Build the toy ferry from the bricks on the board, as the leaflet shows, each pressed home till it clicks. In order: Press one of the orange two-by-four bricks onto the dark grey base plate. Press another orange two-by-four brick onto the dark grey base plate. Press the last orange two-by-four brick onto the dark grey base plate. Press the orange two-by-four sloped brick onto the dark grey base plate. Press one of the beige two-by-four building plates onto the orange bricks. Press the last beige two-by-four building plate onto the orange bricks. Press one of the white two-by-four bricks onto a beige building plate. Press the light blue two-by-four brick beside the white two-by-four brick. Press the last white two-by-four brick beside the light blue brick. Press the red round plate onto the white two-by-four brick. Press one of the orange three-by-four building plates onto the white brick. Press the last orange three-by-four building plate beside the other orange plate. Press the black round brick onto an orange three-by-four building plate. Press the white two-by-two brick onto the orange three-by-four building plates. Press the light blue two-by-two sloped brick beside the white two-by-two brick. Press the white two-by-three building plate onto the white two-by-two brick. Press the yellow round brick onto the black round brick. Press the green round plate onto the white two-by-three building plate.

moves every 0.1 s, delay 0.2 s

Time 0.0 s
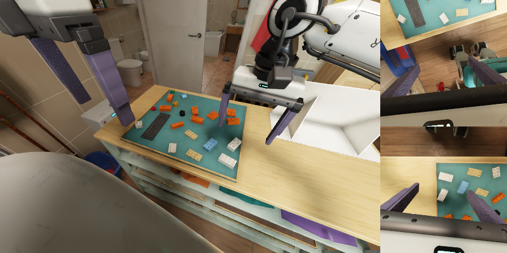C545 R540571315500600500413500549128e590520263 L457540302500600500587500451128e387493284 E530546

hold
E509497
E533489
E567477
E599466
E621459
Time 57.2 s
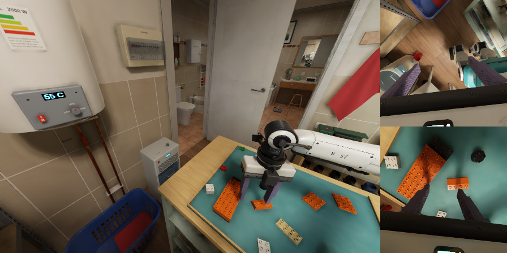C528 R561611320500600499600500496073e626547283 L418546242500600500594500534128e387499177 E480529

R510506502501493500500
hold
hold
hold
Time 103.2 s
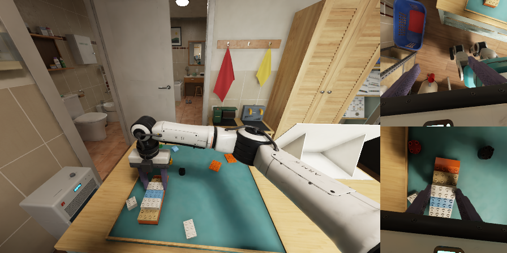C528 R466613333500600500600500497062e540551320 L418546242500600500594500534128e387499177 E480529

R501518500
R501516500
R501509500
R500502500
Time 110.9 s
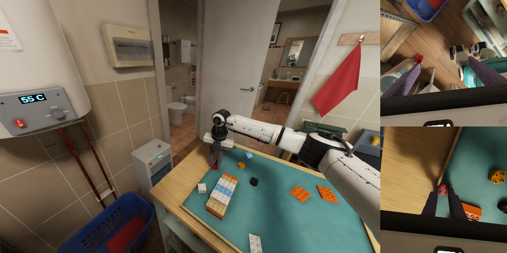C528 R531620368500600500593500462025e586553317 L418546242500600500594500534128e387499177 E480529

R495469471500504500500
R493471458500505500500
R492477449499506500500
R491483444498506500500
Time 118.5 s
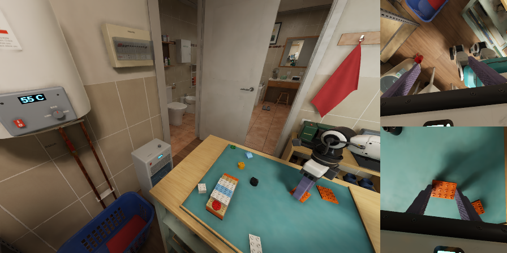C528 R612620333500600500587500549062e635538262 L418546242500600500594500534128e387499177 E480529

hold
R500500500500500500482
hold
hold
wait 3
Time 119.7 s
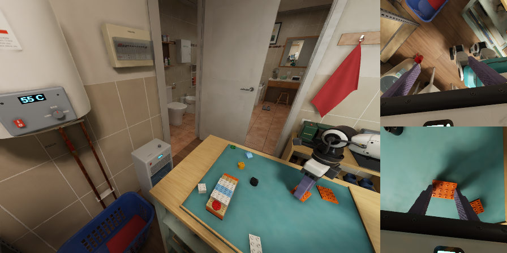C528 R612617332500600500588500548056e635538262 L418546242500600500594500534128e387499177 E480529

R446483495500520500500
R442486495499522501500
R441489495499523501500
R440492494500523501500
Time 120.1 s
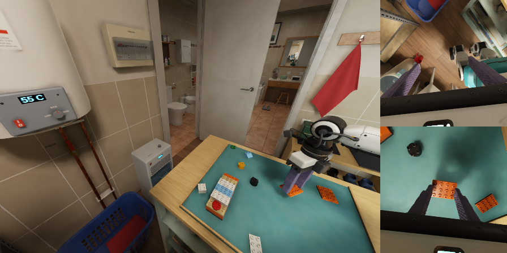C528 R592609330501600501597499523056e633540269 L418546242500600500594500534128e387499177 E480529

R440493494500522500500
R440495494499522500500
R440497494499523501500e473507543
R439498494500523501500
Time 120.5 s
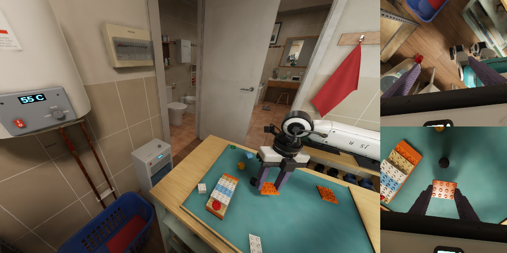C528 R566605328501600500599499489056e624545287 L418546242500600500594500534128e387499177 E480529

R439500495500523501500
R445503495500521501500
R456505495500517501500
R471505497500511501500
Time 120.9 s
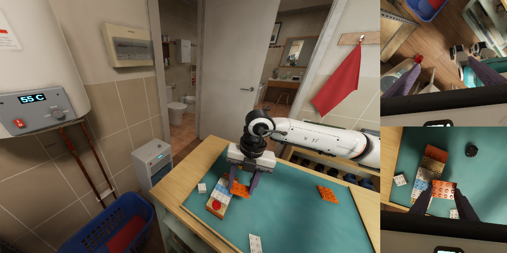C528 R539605325500600500590499456056e608548305 L418546242500600500594500534128e387499177 E480529

R488503499
R498501500500501500500
hold
hold
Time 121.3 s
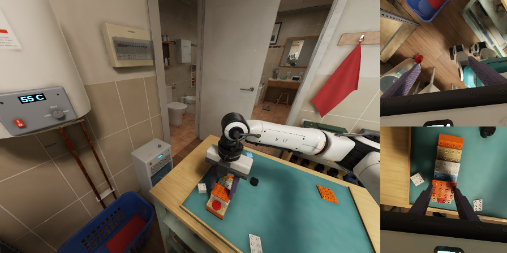C528 R529606324500600500583500445056e602549309 L418546242500600500594500534128e387499177 E480529

R500502500
R500504500
R500505500
R500504500
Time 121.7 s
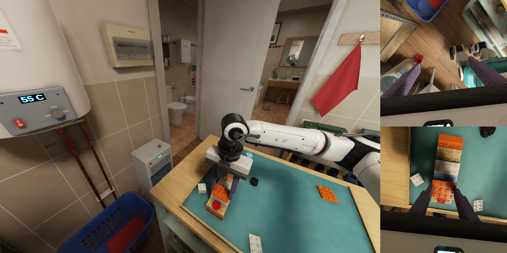C528 R529607324500600500583500444056e602549309 L418546242500600500594500534128e387499177 E480529

R500504500
R500506500
R500511500
R501516500
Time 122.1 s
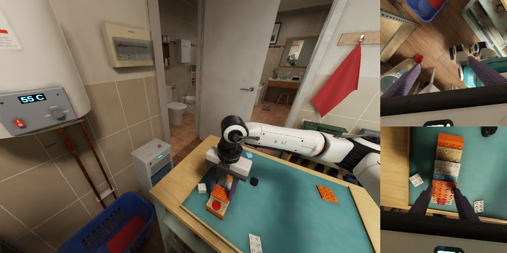C528 R529608324500600500583500444056e602550309 L418546242500600500594500534128e387499177 E480529

R501519500
R501520500
hold
R501516500
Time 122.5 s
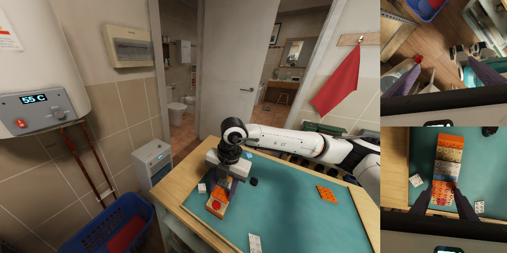C528 R529609325500600501583500444056e602551310 L418546242500600500594500534128e387500178 E480529

R501509500
R501501500
R500500500
R500499500500500500500
hold
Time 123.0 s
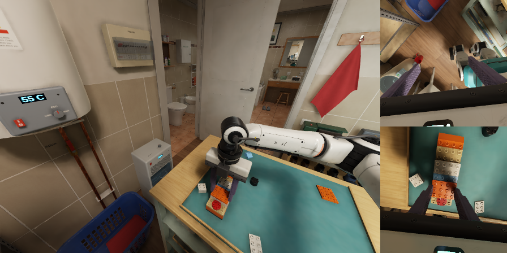C528 R529609324500600500583500444056e602550309 L418545242500600500594500534128e387499177 E480529

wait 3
R500500500500500500510
R500500500500500500506
hold
hold
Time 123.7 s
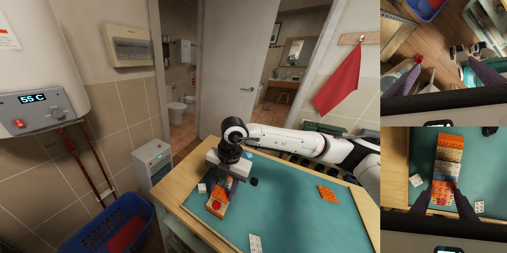C528 R529609324500600500583500444056e602550309 L418545242500600500594500534128e387499177 E480529

hold
hold
R500497500
R500491500
R511488501500504500500
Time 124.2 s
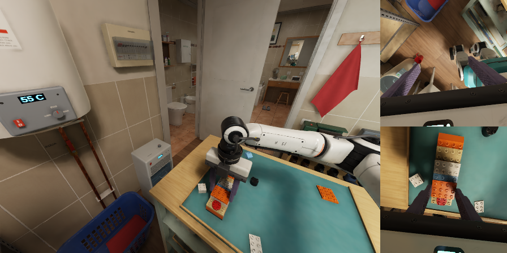C528 R529608324500600500583500444062e602550309 L418546242500600500594500534128e387499177 E480529

R530489502500512500500
R547493503500518500500
R556497503500520500500
R559499504500521500500
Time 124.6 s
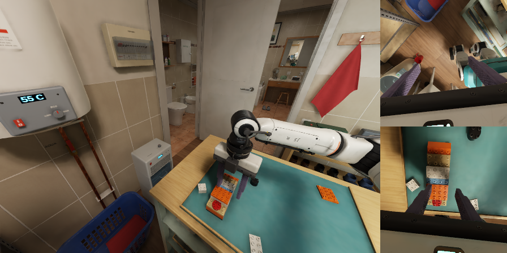C528 R541604325500600500573500432062e612547302 L418546242500600500594500534128e387499177 E480529

R560500504500522500500
R561502504499522499500
R560503504499521499500
R560504504500521499500
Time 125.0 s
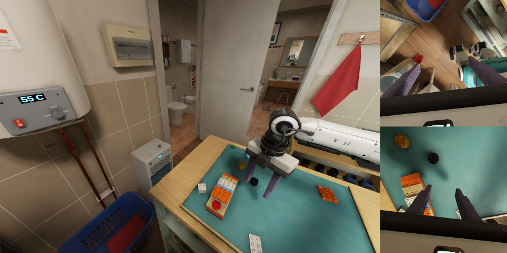C528 R567604327500600500547500412062e627543282 L418546242500600500594500534128e387499177 E480529

R560504504501522500500
R560505504500522500500e511493468
R560506504500522499500e507496473
R559508505500522499500
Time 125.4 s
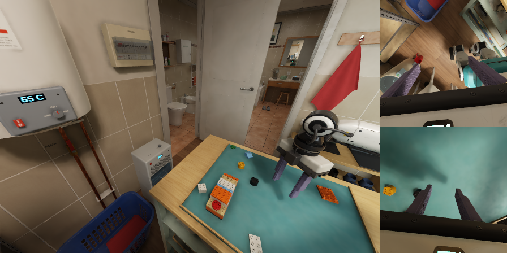C528 R594606329499600500515500401062e634539265 L418546242500600500594500534128e387499177 E480529

R559509504500522499500
R559510504500521499500
R559511504500521499500
R553513503500520499500
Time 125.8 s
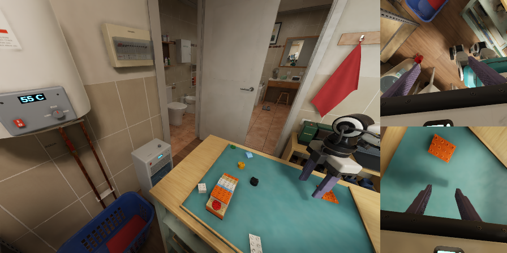C528 R620610331499600500482500402062e636537258 L418545242500600500594500534128e387499177 E480529

R543513503501516499500
R528510502501511499500e500503502
R511504501e500503501
Re500501500
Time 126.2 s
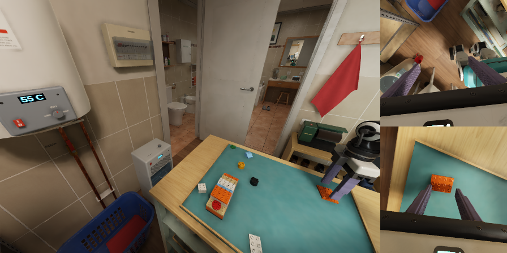C528 R639615332499600500458499409062e636536258 L418545242500600500594500534128e387499177 E480529

R499500501
hold
R499504501
R499512501500499500500
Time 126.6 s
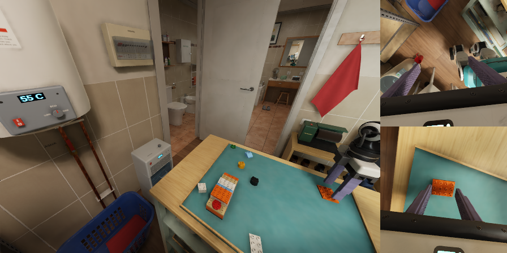C528 R639614332500600500458500409062e636536258 L418545242500600500594500534128e387499177 E480529

R498515502
R499511501
R500505500
hold
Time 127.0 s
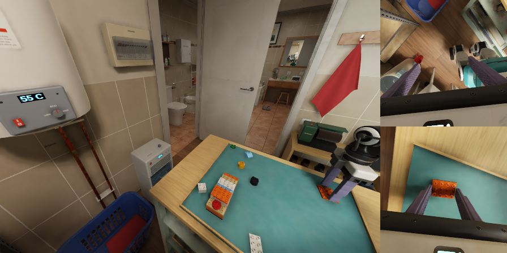C528 R639619333500600500458500409062e635537259 L418545242500600500594500534128e387499177 E480529

hold
hold
R500501500500500500481
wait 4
R500501500
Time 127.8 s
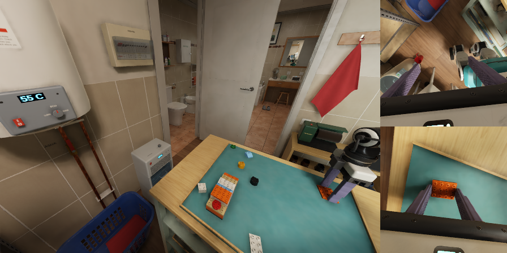C528 R639620333500600500458500409057e635537259 L418545242500600500594500534128e387499177 E480529

R500497500
R500489500
R491483500500496500500
R474481500500489500500
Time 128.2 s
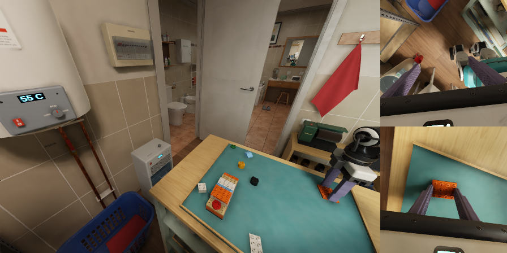C528 R639617333500600500458500409056e635537259 L418545242500600500594500534128e387499177 E480529

R459482501500483500500
R450484501500480500500
R445487502499478501500
R444489501499478501500
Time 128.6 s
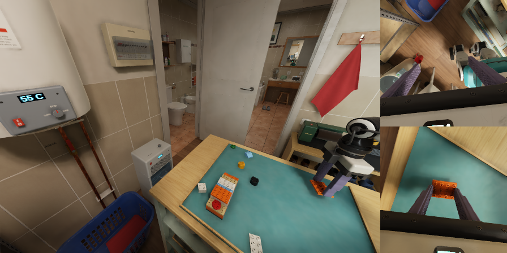C528 R623610333501600501480501402056e635536258 L418545242500600500594500534128e387499177 E480529

R444491501499479501500
R444492501500479500500
R444493501500478500500
R444494501500478501500
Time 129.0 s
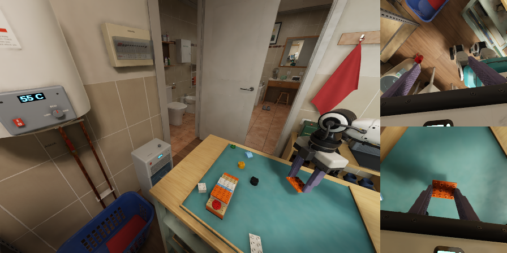C528 R598605333501600500514500401056e634539267 L418545242500600500594500534128e387499177 E480529

R444495501499478501500e486509534
R444496501499478501500e483507538
R443497502500478501500e479506539
R443499502500479500500e476506539
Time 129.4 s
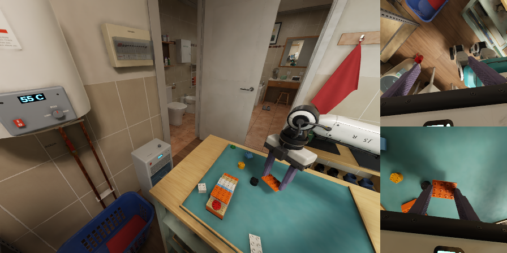C528 R573604333500600500546500411056e627544282 L418546242500600500594500534128e387499177 E480529

R443500501500479500500
R444501501500478501500
R449503501500480501500
R458505501500484501500
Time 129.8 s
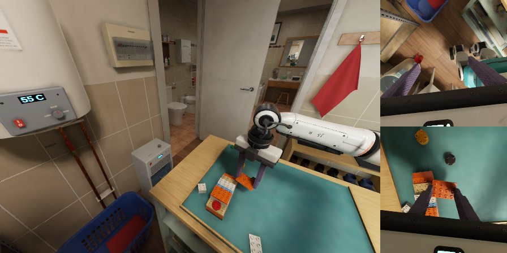C528 R548603334501600500573499431056e614546300 L418546242500600500594500534128e387499177 E480529

R473505501501490501500
R488502500501496501500
hold
hold
